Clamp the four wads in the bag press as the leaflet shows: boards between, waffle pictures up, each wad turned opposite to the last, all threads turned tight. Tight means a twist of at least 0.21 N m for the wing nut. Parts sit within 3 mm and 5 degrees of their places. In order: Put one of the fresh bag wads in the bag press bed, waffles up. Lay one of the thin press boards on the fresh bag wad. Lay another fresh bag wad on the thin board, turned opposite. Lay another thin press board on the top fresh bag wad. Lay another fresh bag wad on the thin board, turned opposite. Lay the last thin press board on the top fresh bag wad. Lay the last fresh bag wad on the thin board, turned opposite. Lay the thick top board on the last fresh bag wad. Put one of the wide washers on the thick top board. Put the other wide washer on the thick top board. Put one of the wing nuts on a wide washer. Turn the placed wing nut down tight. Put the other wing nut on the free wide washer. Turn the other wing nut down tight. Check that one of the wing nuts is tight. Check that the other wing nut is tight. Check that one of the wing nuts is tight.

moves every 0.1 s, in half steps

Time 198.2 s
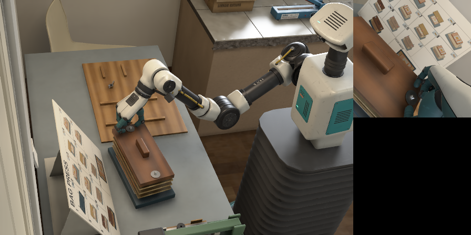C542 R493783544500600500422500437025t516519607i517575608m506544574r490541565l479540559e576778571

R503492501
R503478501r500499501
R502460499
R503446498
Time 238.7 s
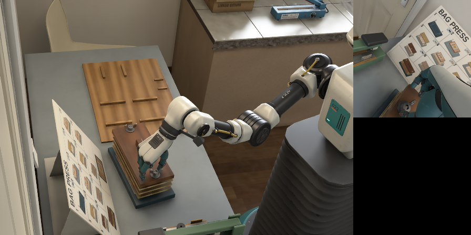C542 R514777491500600500422500437034t511513624i515579625m506544574r490540566l479539559e596764538

R484496463t505500500
R470496481t504503500
R464496499t503505500
R469496519
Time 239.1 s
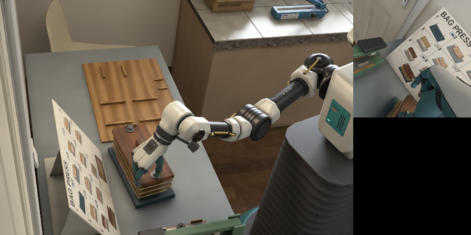C542 R509777486501600500422501437036t519511624i515579625m506544574r490540566l479539559e593755537

R481496533t498505500
R501496539t497504500
R520498537t495501500
R537500522t495498500
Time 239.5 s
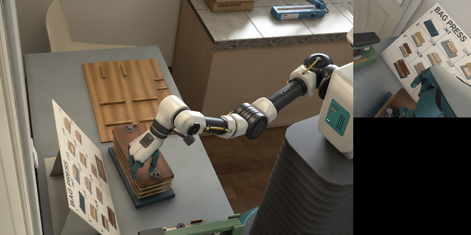C542 R507777493500600500422500437027t517520624i515579625m506544574r490540566l479539559e592759540

R543500504t496495500
R538498481t498494500
R527498464t501495500
R505496459t503497500
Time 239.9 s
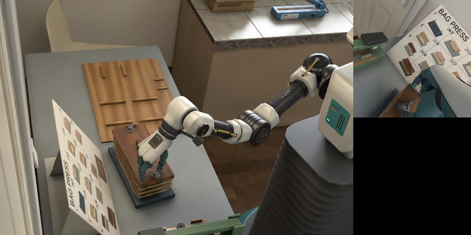C542 R514777491500600500422500437033t511513624i515579625m506544574r490540566l479539559e596764538

R488496462t504499501
R471496480t504502501
R465498496t503505501
R468496517t501507500
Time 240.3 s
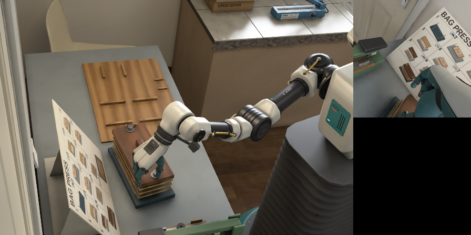C542 R509777486500600500422501437037t518510625i515579625m506544574r490540566l479539559e593756537

R480498532t498506500
R496498540t495505499
R515498535t495501499
R533498522t494497500
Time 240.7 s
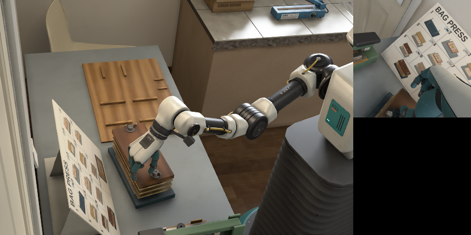C542 R507777492500600500422500437025t517521624i515579625m506544574r490540566l479539559e592759540

R539498506t495494500
R538498486t498492501
R527500471t501493501
R510500463t504495501
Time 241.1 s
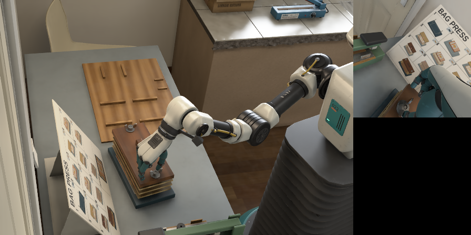C542 R513777492500600500422500437033t509513624i515579625m506544574r490540566l479539559e595764538

R491498463t505498500
R475498475t506502500
R468496489t505506500
R477496500t502508500
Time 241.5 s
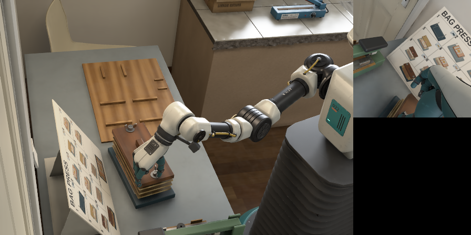C542 R510778486501600501422501437042t518504624i515579625m506544574r490540566l479539559e593756537

Rt498512500
Rt495516500
Rt494518500
Rt493521499
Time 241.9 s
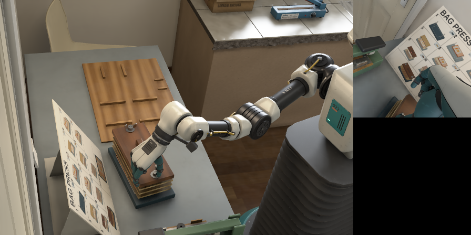C542 R509778486501600500422501437044t521503624i515579625m506544574r490540566l479539559e593755537

Rt493523499
Rt492524498
Rt492526498
Rt492528497
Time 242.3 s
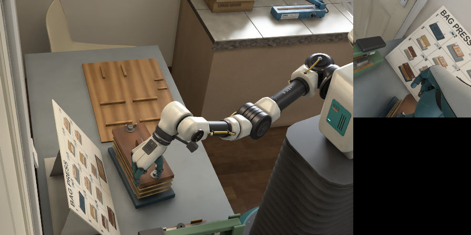C542 R509778486501600500422501438042t520505624i515579625m506544574r490540566l479539559e593755537

Rt491529497
R493496500t491530496
Rt491531495
Rt491533495
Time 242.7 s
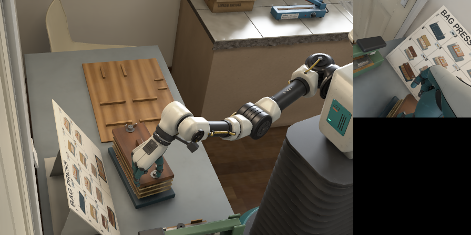C542 R510778486501600501422501438040t519506624i515579625m506544574r490540566l479539559e593755537

Rt490534494
Rt490535494
Rt490535493
Rt490536493
Rt490536492
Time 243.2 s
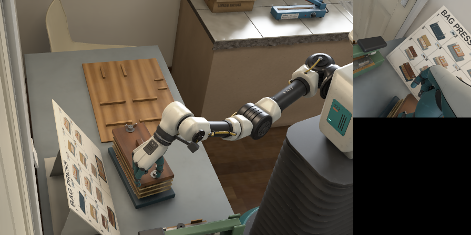C542 R510778486501600501422501438038t517508625i515579625m506544574r490540566l479539559e593755537

Rt490537492
Rt490537492
hold
Rt490536491
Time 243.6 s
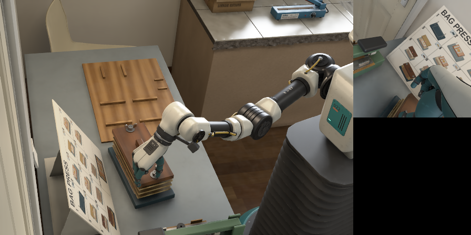C542 R510778486501600501422501438036t516510625i515579625m506544574r490540566l479539559e593755537

hold
hold
hold
hold
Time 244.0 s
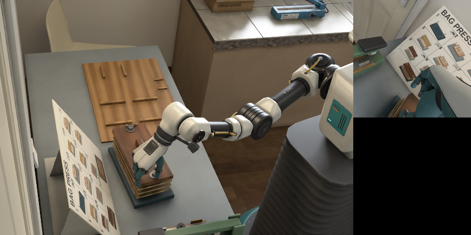C542 R510778486501600500422501438034t515512624i515579625m506544574r490540566l479539559e593755537

hold
R482494504
R479494508
hold
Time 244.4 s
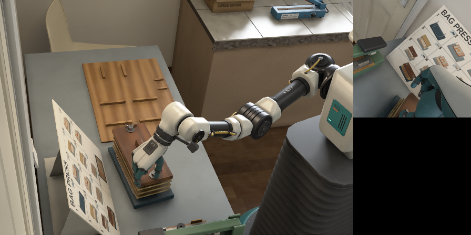C542 R510778486502600500422501438033t516513624i515579625m506544574r490540566l479539559e593755537

R481496507
Rt490532492
Rt490531492
hold
Rt490530492
hold
R482496509
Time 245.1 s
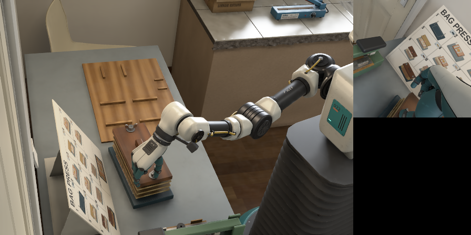C542 R510778486502600500422501438032t516514624i515579625m506544574r490540566l479539559e593755537

R481496512
R480496513t489529493
hold
hold
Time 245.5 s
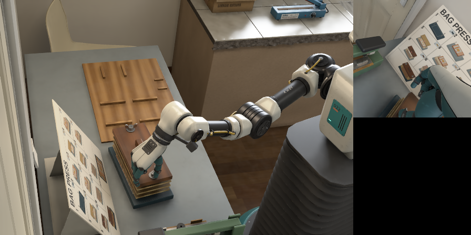C542 R509778487502600500422501438032t518514624i515579625m506544574r490540566l479539559e592755537

Rt487528493
Rt486528493
hold
Rt486527493
Rt485527493
R481496512
Rt485527494
Rt484526494
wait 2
R485496507
R490496499
R495496496t484527493
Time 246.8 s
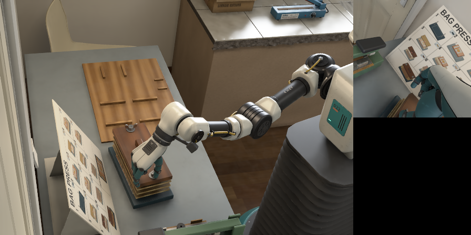C542 R510778486501600500421501438033t515513625i515579625m506544574r490540566l479539559e593754537

R501494497
R500486500
R495474503
R495462508t492524494
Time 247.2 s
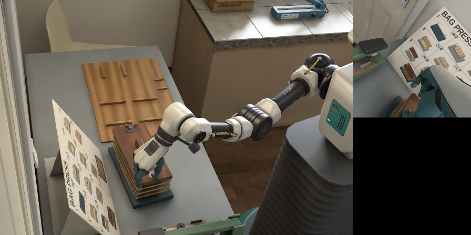C542 R511777485502600500422502438031t511516624i515579625m506544574r490540566l479539559e594756536

R500452514t493524494
R513454532
R528468549t495516496
R537488545t507487504
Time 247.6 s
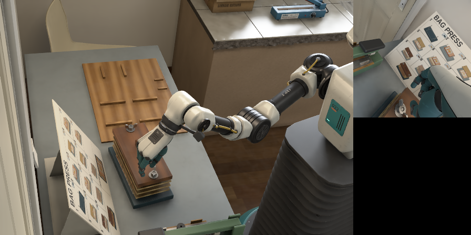C542 R514771492500600500422500438009t504537619i515579625m506544574r490540566l479539559e594759537

R534488536t510479505
R522490520t509481504
Rt505490501
R503496501
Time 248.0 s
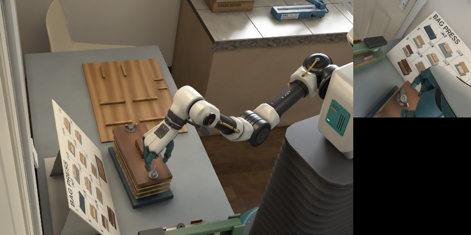C542 R517770495500600500422500437031t515516624i515579625m506544574r490540566l479539559e595764538

hold
Rt500499500
R499494510500496500500t500506500i500496500
R491492527500492500500
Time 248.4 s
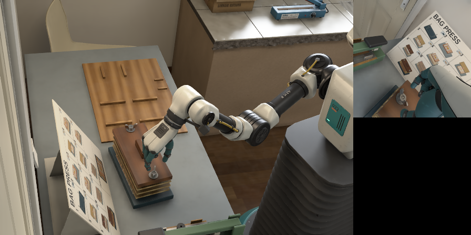C542 R516770497500600500423500436028t515518624i515577625m506544574r490540566l479539559e595764539

R481488549500488500500i500496500
R472486569500482500500t500503500i500496500
R466486582500478500500i500496500
R461486590500476500500t500502500i500498500
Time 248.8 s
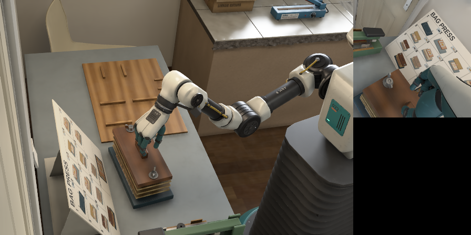C542 R510768511500600500432500427021t515522624i516573625m506543574r490540566l479539559e588764548

R461490592500476500500t500508499i500493499m500500498r500500498l500500499
R460494595500474500500t500502500i500498500m500500501r500501500l500500501
R463500591499476498500t500508499i500492499m500500499r500500499l500500499
R464504586497478499500t500496501i500502501m500500501r500500501l500500501
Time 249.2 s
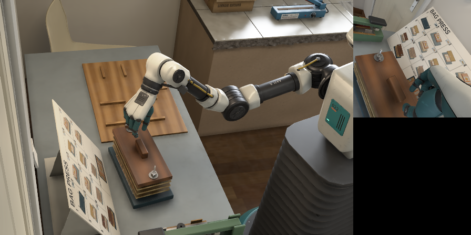C542 R501768530501600500446501416012t515528624i516567625m506543573r490540565l479539559e580759563

R469506576498480501500
R473506563501482502500
R481504549500486500500t500498500i499501500
R486502539500490500500
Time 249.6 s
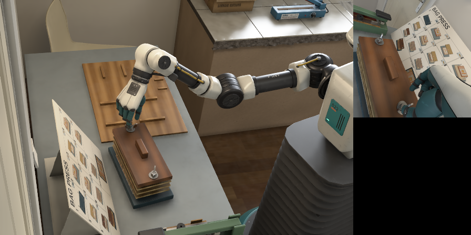C542 R495770542501600500456500410019t515523625i515571626m506543574r490540566l479539560e575754572

R492500526500494500500
R498498513
hold
hold
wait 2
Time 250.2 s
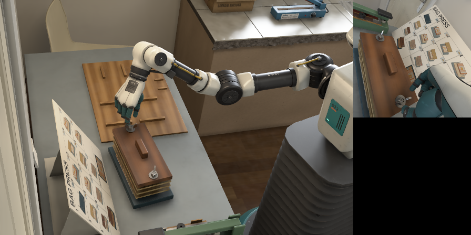C542 R494770544501600500457500410020t515522625i515571625m506543574r490540566l479539560e575751574

hold
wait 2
R504508500501504502500t500506500i500495500
R506518499501508502500
R504526500500510500500t500502500i500498500
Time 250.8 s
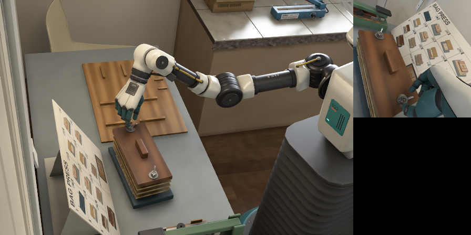C542 R494773544500600500454500411013t515527625i515567626m506543574r490540566l479539560e575754574

R502522499498508501500t500508498i501492498m500500499r500500499l500500499
R503520501500508500500t500501500i500499500m500500501r500500501
R504514500501508502500t500506499i500494499m500500499r500500499
R503506498501518502500t501509497i501491497m500500497r500500497l501501498
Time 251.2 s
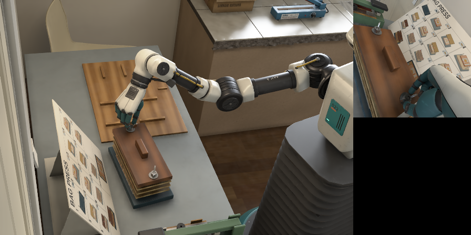C542 R494777544500600500449500414005t515532624i516562625m506543573r490540565l478539559e576759575

R503500498500528500500t500498500i500501500m500500501r500500501l501500501
R503498498500534500500r500500501
R503498498500534500500t500494502i499507502r500500502
R504496500500532500500t500496501i499503501
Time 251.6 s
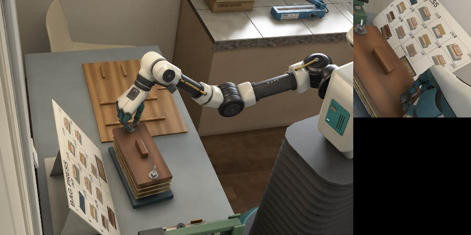C542 R494777544500600500431500428011t514528624i515565625m506543575r490540566l479539560e579765574

R504496500500530500500
R504496500501518502500t501500500i500499500
R503496498501508502500t501501500i500499500
hold
